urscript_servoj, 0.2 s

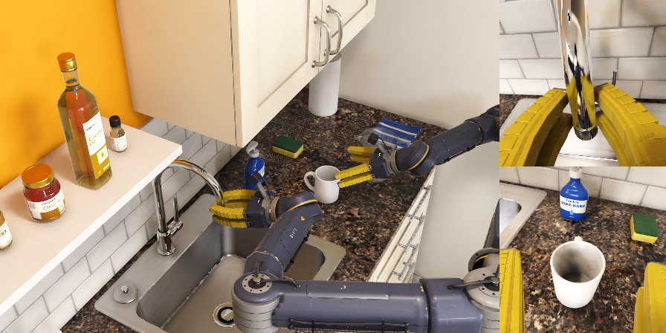R joints 53 60 -71 134 28 -74 -86, 602 -245 131, 89 19 -41, 21 -98 0, 110. L joints 88 36 -99 114 45 -111 -45, 738 199 232, 94 24 -24, 25 -97 0, 23. Camera -48 1119 1335, 46 -63 -63, -82 -58 -2
servoj([0.9309, 1.0396, -1.2340, 2.3375, 0.4849, -1.2982, -1.5012]) # right
rq_move(0) # right
servoj([1.5298, 0.6207, -1.7198, 1.9895, 0.7790, -1.9374, -0.7882]) # left
rq_move(201) # left

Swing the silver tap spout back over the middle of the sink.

servoj([0.9308, 1.0392, -1.2338, 2.3372, 0.4854, -1.2999, -1.5003]) # right
servoj([1.5425, 0.6730, -1.7380, 2.0132, 0.7573, -1.8976, -0.8027]) # left
rq_move(203) # left
